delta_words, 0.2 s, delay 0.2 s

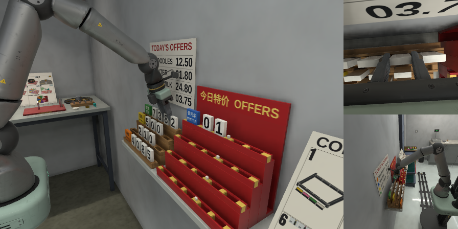R -20 243 806, 29 94 18, 53 0 -85, 36. Base. Camera 408, 0 28 96, 100 0 0

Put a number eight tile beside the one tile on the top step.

R up 7 tipaway 0 close 10 B500500500
